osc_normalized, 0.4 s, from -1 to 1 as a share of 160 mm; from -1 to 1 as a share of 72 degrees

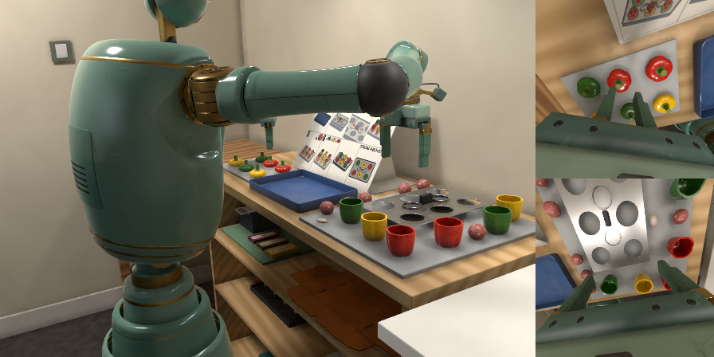R 476 -365 970, 0 0 -100, -12 -99 0, 110. L 560 293 890, -1 1 -100, -62 -78 0, 31. Base. Camera -380 -1092 1244, 53 80 -27, 82 -57 -6

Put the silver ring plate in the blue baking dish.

[0.367, 0.044, -0.306, 0.000, 0.002, 0.000, -0.27, 0.000, 0.000, 0.000, 0.000, 0.000, 0.000, 0.44, 0.000, 0.000, 0.000]
